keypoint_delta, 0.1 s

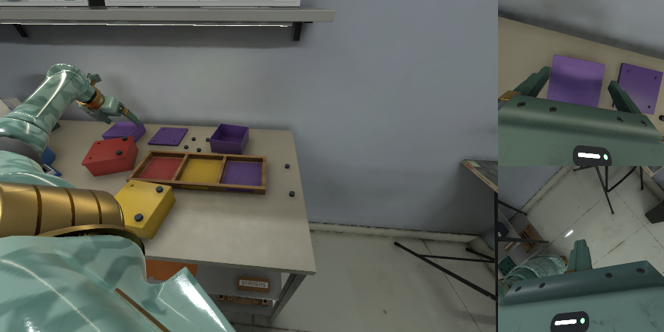R 516 289 -302, 27 86 43, 84 1 -54, 0. L -493 341 623, 3 86 50, 100 1 -8, 110. Base. Head 42 43. Camera 412, 0 68 73, 100 0 0

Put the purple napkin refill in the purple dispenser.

R500500500 L498505496499501503498501498 B500500500 E499500
